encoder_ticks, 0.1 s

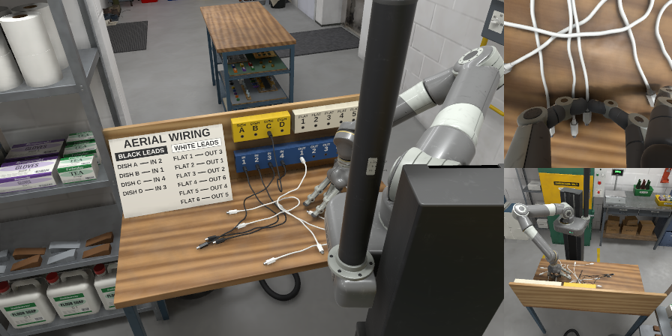R joints 39 71 53 121 -106 57 -51, 483 69 16, 0 0 -100, -37 93 0, 0, tips 0 -13 159, 30 122 160, 0 9 160, -30 124 158. Torso joints 881. Base. Camera -558 301 944, 80 7 -59, 5 -100 -4
2490,2855,2651,3421,842,2697,1464,0,0,-13,159,30,122,160,0,9,160,-30,124,158,881,0,0,2048

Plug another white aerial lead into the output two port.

2503,2833,2673,3432,868,2708,1446,0,0,-10,156,30,122,160,0,2,157,-30,121,160,882,0,0,2048
